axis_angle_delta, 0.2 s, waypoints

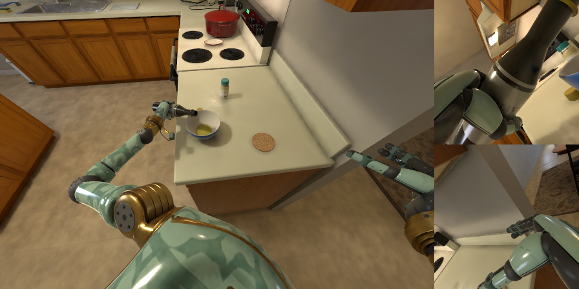R 377 -85 1215, 55 80 -25, 78 -59 -21, 81, tips 13 -10 103, 18 89 104, 3 90 105. L 388 505 982, 71 24 -66, -57 -35 -74, 15, tips 11 -19 102, 18 -49 103, 7 -45 104. Camera 111 47 1428, 45 35 -82, 61 -79 0

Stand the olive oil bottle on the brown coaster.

right position: 0.0 0.0 0.0; rotation: 0.70 -0.72 -0.01 0.1
left position: 0.0 -0.1 0.0; rotation: -0.98 0.19 0.00 0.8; gripper: 0.0; thumb: 0.5 -3.2 -1.2; index: -0.1 1.5 -0.5; middle: -0.2 1.1 -0.5
